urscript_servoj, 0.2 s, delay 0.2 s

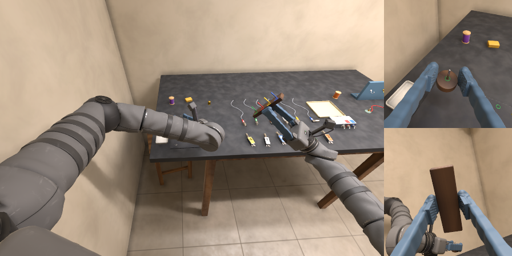R joints 44 26 -49 63 -26 78 -135, 633 -61 266, 13 83 54, 99 -15 -1, 32. L joints 76 27 -106 91 66 -133 -18, 660 278 101, 61 70 -37, 71 -69 -14, 33. Camera 98 27 631, 68 24 -69, 33 -94 0
servoj([0.7654, 0.4556, -0.8508, 1.1049, -0.4458, 1.3600, -2.3644]) # right
rq_move(188) # right
servoj([1.3199, 0.4671, -1.8453, 1.5881, 1.1572, -2.3229, -0.3192]) # left
rq_move(187) # left

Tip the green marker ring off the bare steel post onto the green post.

servoj([0.7651, 0.4558, -0.8506, 1.1060, -0.4453, 1.3584, -2.3638]) # right
rq_move(210) # right
servoj([1.4287, 0.3908, -1.9648, 1.7206, 1.1683, -2.5313, -0.5673]) # left
rq_move(205) # left
